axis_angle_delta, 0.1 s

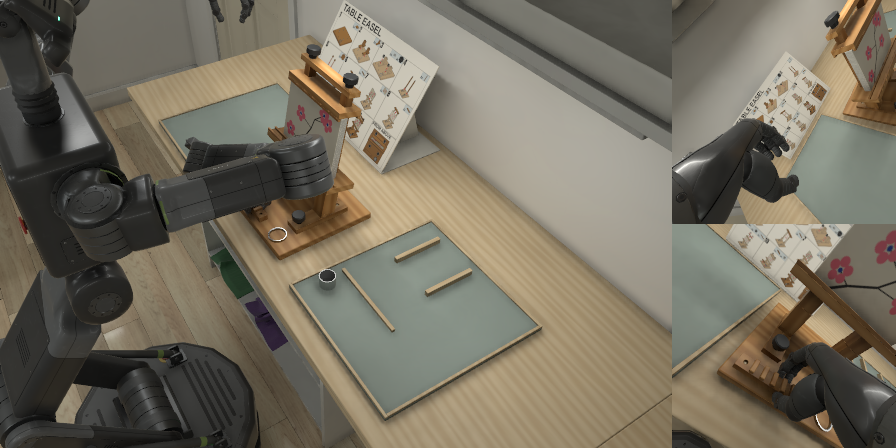R 355 -6 904, 2 2 -100, 100 5 2, 17, tips 15 31 124, 23 64 125, 7 63 124, -10 42 56, -22 42 51. L 497 344 1191, 0 0 -100, -87 50 0, 37, tips 15 -21 124, 21 -73 125, 4 -73 125, -12 -73 122, -27 -75 109. Base. Camera -40 -1010 1887, 37 61 -70, 85 -53 0

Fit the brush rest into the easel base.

right position: 0.0 0.0 -0.2; rotation: 0.77 -0.47 -0.44 0.1; gripper: 1.7; thumb: 0.0 -0.1 0.0; index: 0.0 0.0 0.0; middle: 0.0 0.0 0.0; ring: 0.0 0.0 0.0; little: 0.0 0.0 0.0
left position: 0.0 0.0 0.0; gripper: 3.7; thumb: 0.0 0.0 0.0; index: 0.0 0.1 0.0; middle: 0.0 0.0 0.0; ring: 0.0 0.0 0.0; little: 0.0 0.0 0.0
base: 0.0 0.0 0.0
